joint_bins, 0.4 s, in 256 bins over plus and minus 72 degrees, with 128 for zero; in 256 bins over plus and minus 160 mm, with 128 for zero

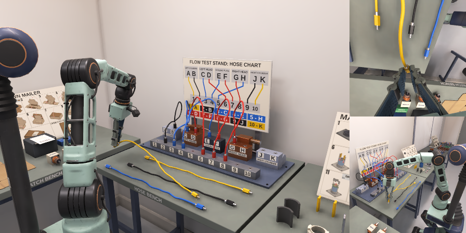R joints -43 15 -13 94 20 70 89, 397 318 101, -10 25 -96, -91 -42 -1, 14. Torso joints 139. Base. Camera -341 -709 572, 71 64 -29, 66 -75 -4

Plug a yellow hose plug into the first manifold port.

112 139 129 107 77 137 121 0 128 128 128 128
